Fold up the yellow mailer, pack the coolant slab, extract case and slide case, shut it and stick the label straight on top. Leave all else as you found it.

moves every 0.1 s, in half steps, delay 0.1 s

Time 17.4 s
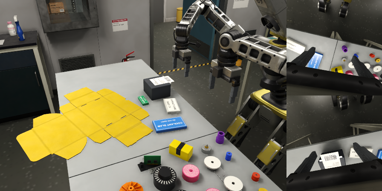C531 R548628520500600500537500407110e583554580 L575616437500600500537500407110e622572383

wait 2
R499498502500502500500
R497498503499504502500
R496496505501506504500
R495494507500508506500
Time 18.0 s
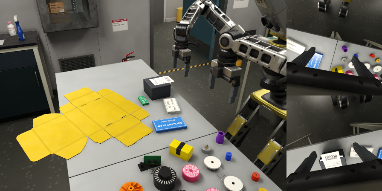C531 R547628521498600500535501406110e584554581 L575616437500600500537500407110e622572383

R493490508499512508500
R492488510499514508500
R491488512498516510500e518490509
R488486515498520512500e522488510
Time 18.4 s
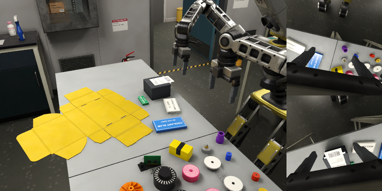C531 R546625523492600500525502403110e587553583 L575616437500600500537500407110e622572383

R488482515496522511500e523492513
R488482517495522513500e524494515
R487480519495524515500e528494517
R489478519492528516500e530496517
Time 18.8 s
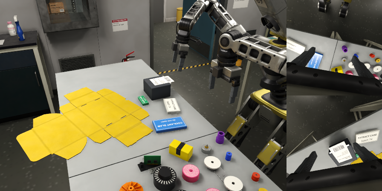C531 R543621527481598498507500400110e592551586 L575616437500600500537500407110e622572383

R489478519492530516500e531498520
R489476519489530517500e534498519
R488474521487532519500
R488472521485534518500
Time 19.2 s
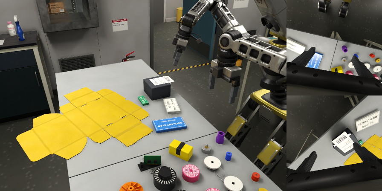C531 R540616531467594496484490402110e600551591 L575616437500600500537500407110e622572383

R491472520482534519500e537504522
R491472520480534520500e541504521
R491468518477532521500
R489466513475528523500
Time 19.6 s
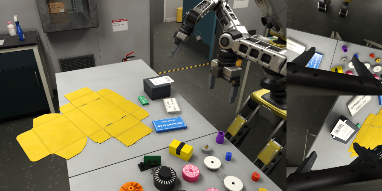C531 R538609535452587492462471412110e609553596 L575616437500600500537500407110e622572383

R481462506475516527500e536520524
R469446491481492540500e533526525
R457430472497460554500e523532523
R457428461517440559500e509528516
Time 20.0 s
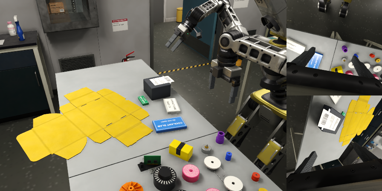C531 R531597533429567477481451415110e616559602 L575616437500600500537500407110e622572383

R464434459531438560500e500520511
R472440460538442559500e495514507
R480442463542446560500e493514506
R486444463543450563500e493514506
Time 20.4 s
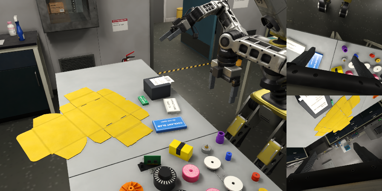C531 R525583524420541457539481410110e615563604 L575616437500600500537500407110e622572383

R492446465544454565500e492516505
R495446466546456568500e492516505
R501444468546460572500e492516505
R507442470545464576500e491520507
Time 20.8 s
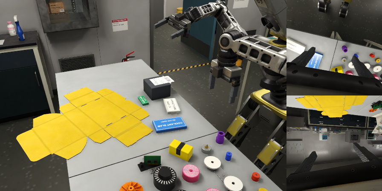C531 R524571517422517440562539431110e613566605 L575616437500600500537500407110e622572383

R511442474543468582500e488528509
R514442480541472587500e490532511
R518442485538474593500e487538512
R524440492535478598500e479548510
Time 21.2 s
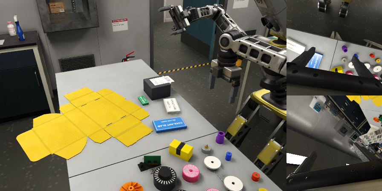C531 R527558512435491424529589464110e611572607 L575616437500600500537500407110e622572383

R531446496530482605500e475560510
R537452499528482617500e462574505
R541472492525484613500e452574497
R544496478523484606500e444568490
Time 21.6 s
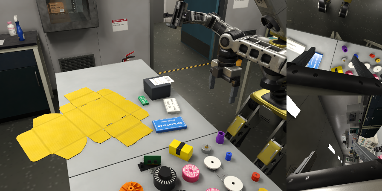C531 R534549511461468414464592483110e606583608 L575616437500600500537500407110e622572383

R547512466521484601500
R546530455519482599500e437548473
R546544449520480597500e436532466 Le499496502
R547554442521478593500e437520462
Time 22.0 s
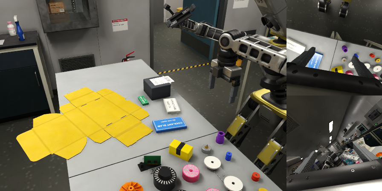C531 R545554502504469405408536485110e590597602 L575616437500600500537500407110e622571383

R549564437524476596500e434510454
R541574440524474592500e439498452
R534578448525470588500e443488452
R529582455527466584500e446480448
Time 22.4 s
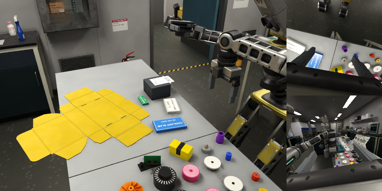C531 R554570489535502407411472465110e576597591 L575616437500600500537500407110e622572383

R520582463526466580500e455474449 Le500500500
R510580474528464576500e462466452
R499574485530464570500e467462452
R490566492532464565500e472460454
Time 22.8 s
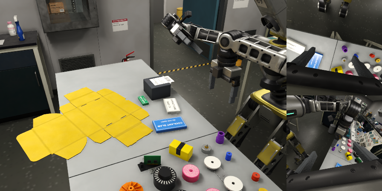C531 R557588482546546424452441435110e567590580 L575616437500600500537500407110e622572383

R483558500531466560500e478458456
R476548508533466557500e483454458
R471538515533468550500e487456459
R467528520533472544500e492456463
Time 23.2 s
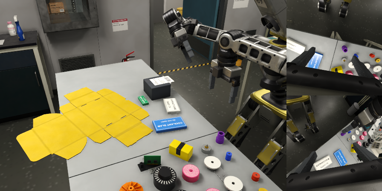C531 R552598483537577448493446416110e564583573 L575616437500600500537500407110e622572383

R466518524532476540500e495458466
R468508524532478535500e498462470
R468502524530480530500e500462470
R470498523526484527500e502468477
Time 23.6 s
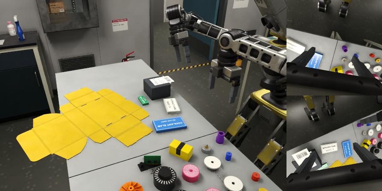C531 R544601489517596478524474407110e562572564 L575616437500600500537500407110e622572383

R475494523524486522500e503474480
R478492520521488518500e504476482
R482490515518492515500
R487490512513494511500
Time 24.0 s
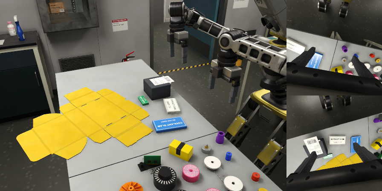C531 R539599494504600495535494407110e563567560 L575616437500600500537500407110e622572383

R492494510510496508500
R493496506
R497498503502498501500
hold
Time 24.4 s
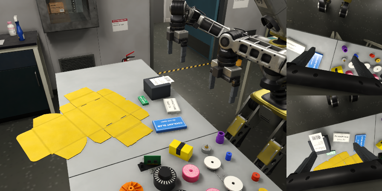C531 R537598495500600500537500407110e563566559 L575616437500600500537500407110e622572383

hold
hold
B500500497
B500500490
B500500482
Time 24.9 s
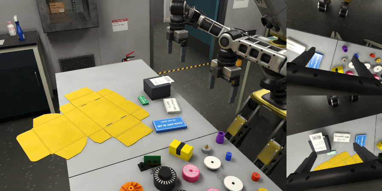C531 R538598497500600500536500407110e564566560 L575616438500600500536500407110e620572384

B500500474
L499500502 B500500466
B500500459
R501500503 B500500452
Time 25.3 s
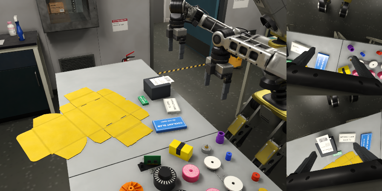C531 R539598509500600500527500404110e572566570 L570616448500600500526500404110e610572388

B500500445
B500500440
B500500435
B500500430
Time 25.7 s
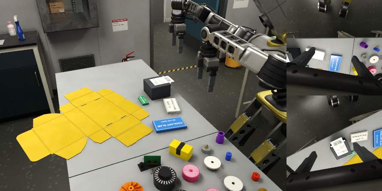C531 R544598532500600500509500400110e588566585 L563616465500600500508500400110e592572400

R499500502500502500500 L499500502 B500500426
B500500424
B500500422
B500500420
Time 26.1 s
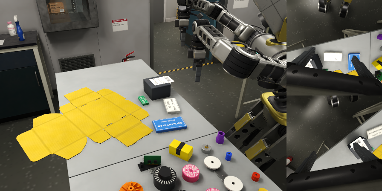C531 R557598558500600500484500401110e612566599 L560616489500600500485500401110e572572419

B500500419
B500500420
B500500421
B500500423
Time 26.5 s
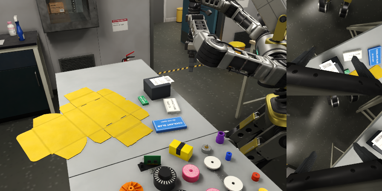C531 R577598582500600500460500408110e640566608 L562616514500600500461500408110e557572443

B500500426
B500500429
B500500433
B500500439
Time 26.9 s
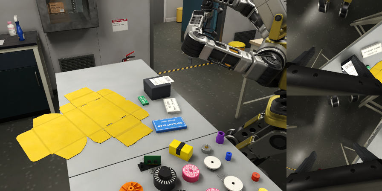C531 R597598596500600500443500418110e661566610 L569616533500600500443500418110e550572461

B500500445
R499500497 B500500451
B500500457
L499500497 B500500464
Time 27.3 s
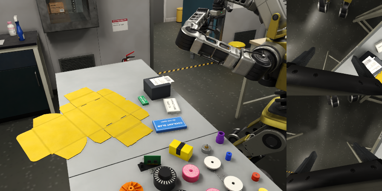C531 R617598606500600500429500430110e685566607 L578616549500600500429500429110e546572485

B500500472
B500500480
R498500499 B500500488
B501500496
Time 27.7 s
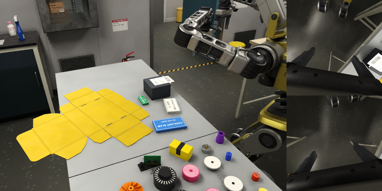C531 R624598609500600500425500434110e692566606 L582616554500600500425500434110e546572491

B510500500
R498500499500498500500 L498500499 B525500501
B540500500
B549500500
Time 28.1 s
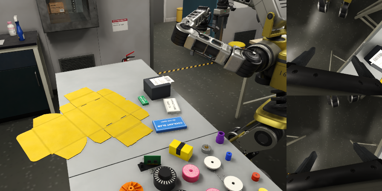C531 R618598616500600500425500434110e686566613 L575616561500600500425500434110e539572499

B550500500
B544500501
B533500500
B517500500
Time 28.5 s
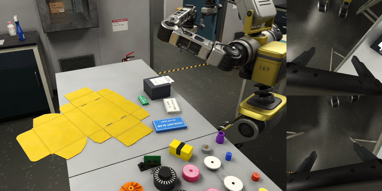C531 R604599631500600499425500434110e673566628 L562616576500600500425500434110e526572514

B505500503
B503500511
B507500521
B514500531
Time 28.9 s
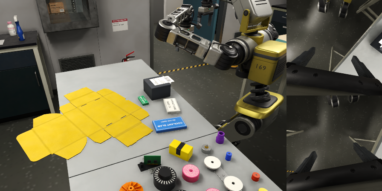C531 R599598631500600500427499431110e667566631 L559616575500600500427500432110e525572512

B519501541
R497500501 L498500499 B523501550
B526501557
R498500499 B529502564
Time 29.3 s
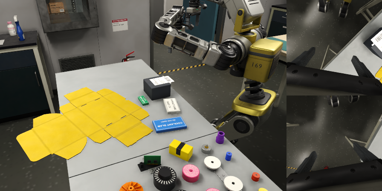C531 R578598631500600500436500423110e650566638 L546616570500600500436500423110e521572505

B531502569
L499502497 B533502573
R498500499 B534502576
B534503578
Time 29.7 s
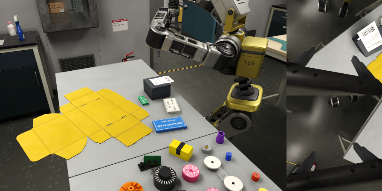C531 R539598623500600499458499409110e603566647 L523616556500600500457500410110e514572485

B534503577
R501500498 B534502575
B533502573
B530502569
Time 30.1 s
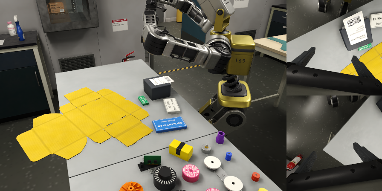C531 R505598606500600499480500402110e562566645 L505616537500600500480500402110e513572466

B527502563
B525502555
B522501547
R501500503 B517500539
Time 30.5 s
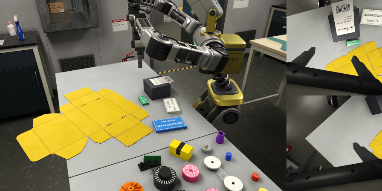C531 R483598588500600500497500400110e532566636 L494616520500600500497500400110e515572452

L501498503 B513500530
B509500520
B504500509
R501500503
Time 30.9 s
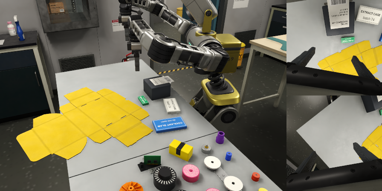C531 R475598581500600500504500400110e522566632 L491616514500600500504500400110e517572447

hold
hold
hold
B501500502
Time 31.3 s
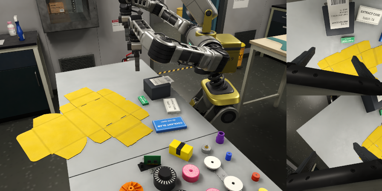C531 R476598581500600500504500400110e522566633 L492616514500600500504500400110e517572447

B505500513
B511500529
B517501545
R497502497 L499502497 B522501557
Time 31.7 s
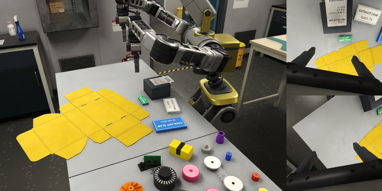C531 R468598572500600499512499401110e510566626 L490616506500600500512500401110e520572441

R499500496 B524501563
L501500498 B523501562
B520501554
B516501542
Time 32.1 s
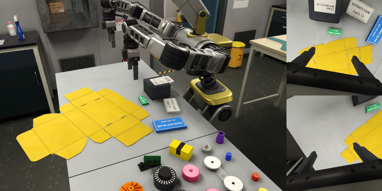C531 R453598547500600500530500405110e484566608 L487616486500600500530500405110e529572428

B510501526
R501500504 L499500502
hold
hold
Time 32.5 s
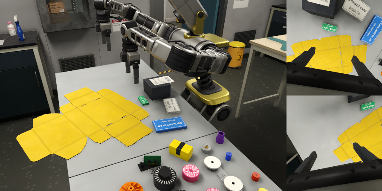C531 R451598541500600500535500406110e478566603 L487616481500600500534500406110e531572425

hold
L498500499
hold
hold
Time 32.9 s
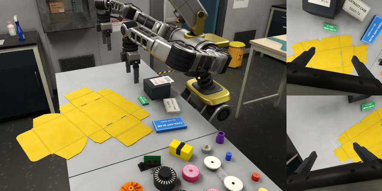C531 R451598541500600500535500406110e479566603 L487616481500600500534500406110e531572426

hold
R495514496497522501460 L505508493501472503460
R489526494494544500460 L509518486500444506460
R488530493494550500460 L509520482502434507460
R488532493493550502460 L508518484502434507460
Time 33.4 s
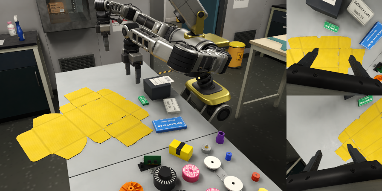C531 R449602540500600497514497401067e478568605 L488618480497600500558502419070e534572423

R489532494493550502460 L510520484502436507460
R489530494494550500470 L511520483499436508460e523494485
R488530493494550500500 L511518483499434508500e519494488
R488530493493550502500 L511518483502434507500e519494488
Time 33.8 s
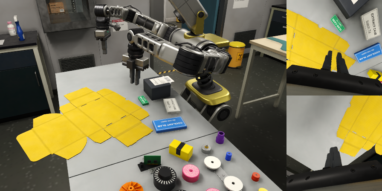C531 R447608538497600493480493402000e478570606 L490622476492600498587506451000e538572420

R488530493493550502500 L511520483502434507500
R488530493493550502500e502502507 L511520483502434507500
R488530493493552502500 L511520483502436507500
R487528495491552501500 L511518483502436507500
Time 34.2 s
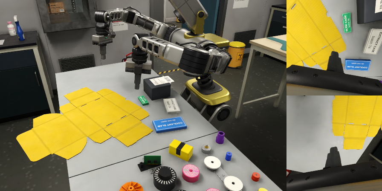C531 R444616537492599490441487421000e478571608 L492627472488599494599512506000e542571417

R487530495492550499500 L511518483502434507500
R487530495492550499500 L511520483503434510500
R488532493492550499500 L511520483505436510500
R488530493489548496500 L511520483507436511500e517504489
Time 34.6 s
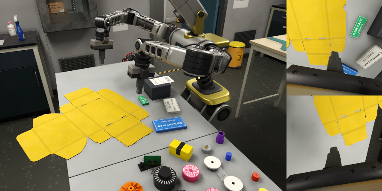C531 R441623536488598487415483450000e477574608 L495631468486598489583518553000e545572415

R488530493487548495500 L510518484508436514500e519504488
R489530494487550495500 L510518484509436516500e521504489
R490530492487550495500e499506502 L511520483509436516500
R488530491487548495500e499506502 L509520482510438514500
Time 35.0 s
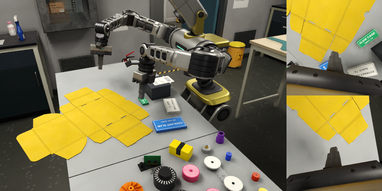C531 R438629534486597483402484487000e477576609 L497636464481597488546520587000e549573412

R488530493487548495500e497508501 L509518482510438514500
R487532495487548495500 L511520483510436514500
R488530493487548495500 L511520483509436516500
R488530493487550495500 L511520483507436515500
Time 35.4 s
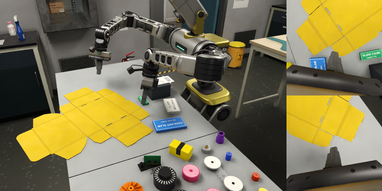C531 R435636533482596479404488525000e476578609 L499640460477596485498515599000e553576410

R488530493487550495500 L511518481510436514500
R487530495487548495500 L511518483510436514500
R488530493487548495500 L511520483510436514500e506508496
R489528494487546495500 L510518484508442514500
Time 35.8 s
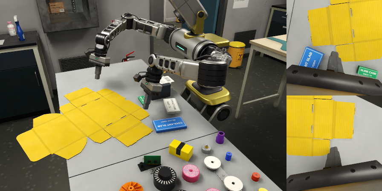C531 R433643531478595477420496560000e475581608 L501644456475595479450506586000e555579408

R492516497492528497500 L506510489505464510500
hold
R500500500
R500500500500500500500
